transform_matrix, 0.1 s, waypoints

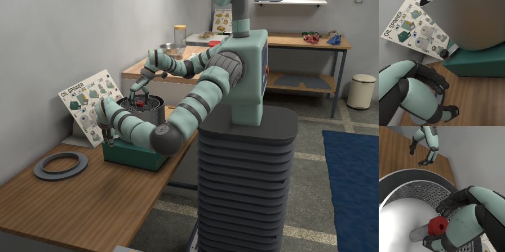R 427 71 992, -3 -2 -100, 70 71 -4, 41, tips 12 13 105, 20 66 106, 6 66 105. L 459 292 912, 0 -1 -100, -71 71 -1, 29, tips 13 -18 104, 20 -60 105, 5 -60 105. Base. Camera -150 1238 1501, 26 -86 -43, -96 -29 -1
right matrix: -0.713 0.701 -0.033 0.427 0.701 0.712 -0.022 0.071 0.009 -0.039 -0.999 0.992; gripper: 0.041; thumb: 0.012 0.013 0.105; index: 0.020 0.066 0.106; middle: 0.006 0.066 0.105
left matrix: -0.707 -0.707 0.000 0.459 -0.707 0.707 -0.008 0.292 0.006 -0.006 -1.000 0.912; gripper: 0.029; thumb: 0.013 -0.018 0.104; index: 0.020 -0.060 0.105; middle: 0.005 -0.060 0.105
base: 0.000 0.000 0.000

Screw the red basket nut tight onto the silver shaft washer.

right matrix: -0.760 0.649 -0.024 0.431 0.650 0.760 -0.026 0.066 0.001 -0.036 -0.999 0.992; index: 0.021 0.065 0.106
left matrix: -0.705 -0.709 0.000 0.460 -0.709 0.705 -0.007 0.292 0.005 -0.005 -1.000 0.912; gripper: 0.030; thumb: 0.013 -0.019 0.104; middle: 0.005 -0.061 0.105
